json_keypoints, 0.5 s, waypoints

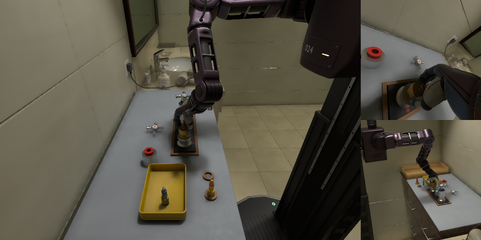R 457 -94 914, -1 -1 -100, 60 -80 0, 32, tips 14 16 104, 20 61 105, 6 62 105, -8 34 48, -18 34 44. Base. Camera 504 477 1321, -5 -84 -54, -100 8 -3
{"arm": {"points": [458.1, -93.1, 1034.0, 441.6, -73.1, 913.9, 473.0, -115.1, 914.1], "thumb": [13.6, 16.2, 104.2], "index": [19.8, 61.0, 104.9], "middle": [5.7, 61.5, 105.1], "ring": [-8.3, 34.4, 48.0], "little": [-18.0, 33.8, 43.6]}, "base": [0.0, 0.0, 0.000]}

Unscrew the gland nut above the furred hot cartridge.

{"arm": {"points": [456.4, -94.2, 1034.6, 436.8, -97.8, 914.7, 474.1, -91.0, 914.4], "thumb": [13.2, 37.4, 98.4], "index": [18.7, 51.6, 102.9], "middle": [5.4, 51.9, 102.2], "ring": [-8.3, 34.5, 47.7], "little": [-17.7, 33.8, 43.6]}}
